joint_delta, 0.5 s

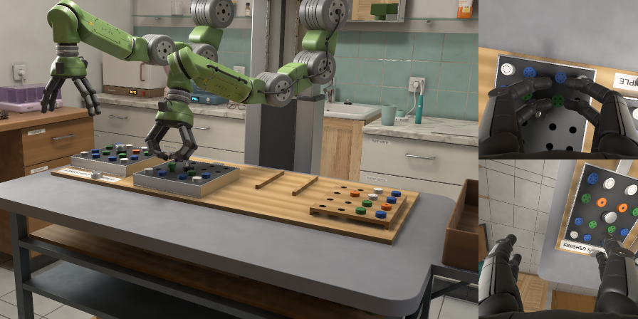R joints 19 21 66 26 119 149 -5, 581 -366 171, 0 0 -100, -26 97 0, 126, tips 18 -74 147, 18 74 147, -18 74 147, -18 -74 147. L joints -27 9 48 54 131 112 -94, 610 -8 77, 37 6 -93, 14 -99 0, 16, tips 18 15 131, 18 -17 131, -18 -17 131, -18 17 131. Torso joints 699. Base. Camera 1613 719 390, -86 -45 -24, -47 88 3

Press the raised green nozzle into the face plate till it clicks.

R500501498500500499501500 L501500480500514473517488t500495500i500508500m500508500r500492500 B500500500
